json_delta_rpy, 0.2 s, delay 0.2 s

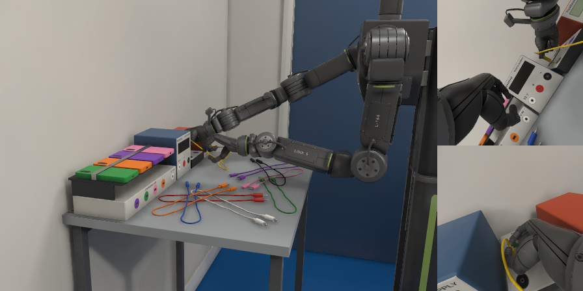R 718 28 893, 43 72 -54, 84 -53 -5, 0, tips 15 31 90, 16 46 91, 5 37 54, -8 36 49, -18 34 44. L 570 171 907, 74 20 -64, -67 22 -71, 7, tips 15 -26 91, 15 -53 92, 5 -36 62, -9 -34 56, -18 -33 50. Base. Camera 174 1392 1255, 27 -93 -24, -96 -28 1

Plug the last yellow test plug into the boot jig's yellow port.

{"right": {"position": {"x": 1.2, "y": -0.1, "z": 0.1}, "rotation": {"roll": 0.2, "pitch": 1.3, "yaw": -0.1}, "thumb": {"thumb_x": -0.1, "thumb_y": -1.4, "thumb_z": 1.3}}}
